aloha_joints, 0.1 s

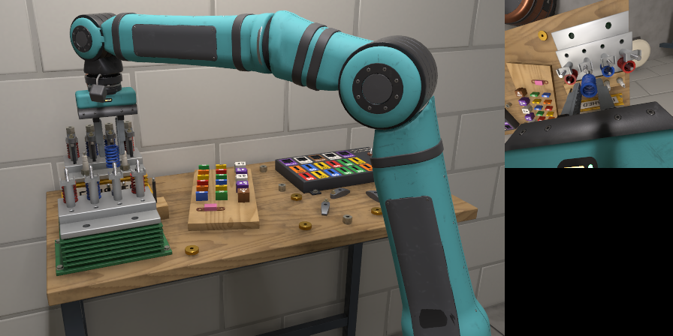R joints -32 11 79 0 89 41, 662 381 205, -1 0 -100, 15 99 0, 28. Base. Camera -335 613 531, 82 -46 -35, -49 -87 0
[-0.563, 0.196, 1.387, 0.003, 1.559, 0.715, 0.25, 0.000, 0.000, 0.000]

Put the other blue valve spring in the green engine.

[-0.564, 0.195, 1.399, 0.004, 1.548, 0.716, 0.00, 0.000, 0.000, 0.000]
